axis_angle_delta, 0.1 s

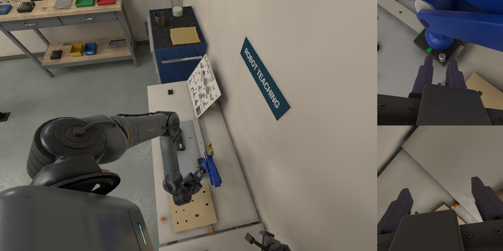R 391 -221 971, 6 -7 -100, -77 -64 0, 94. L 326 178 876, 66 31 -68, 23 -95 -22, 24. Base. Head 61 61. Camera 191 57 1781, 23 42 -88, 88 -48 0

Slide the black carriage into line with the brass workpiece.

right position: 0.0 0.0 0.0
left position: 0.0 -0.2 -1.4; rotation: -0.55 -0.44 0.71 9.2
base: 0.0 0.0 0.0
head: -0.1 0.0
